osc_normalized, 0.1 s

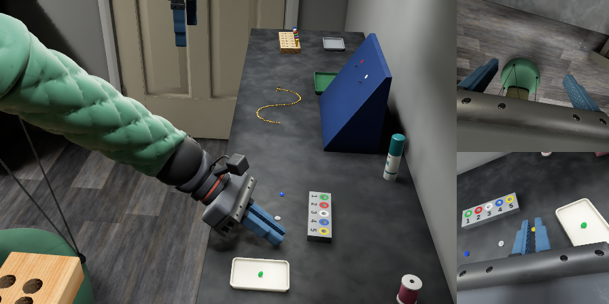R 840 -356 22, 80 -15 -57, -18 -98 0, 9. L 641 -21 246, 0 0 -100, 0 -100 0, 110. Camera 829 -963 590, -9 83 -56, 99 11 0

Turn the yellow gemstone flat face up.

[0.004, 0.001, 0.003, 0.025, 0.096, -0.061, 0.88, 0.000, 0.000, 0.000, 0.000, 0.000, 0.000, -1.00]
